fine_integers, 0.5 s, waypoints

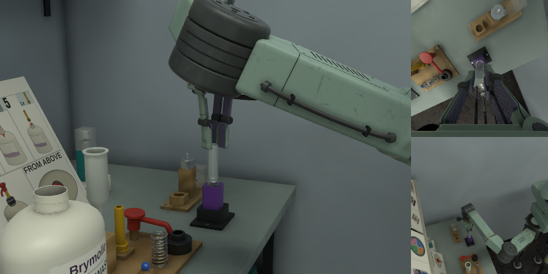R 653 -149 165, 0 -1 -100, -43 -90 0, 18. Base. Camera 261 782 425, 39 -89 -25, -92 -40 0
65320,-14947,16467,30600,-6864,31,1774,0,0,0

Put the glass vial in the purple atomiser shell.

65302,-15032,10898,30591,-6873,25,1366,-5,11,2
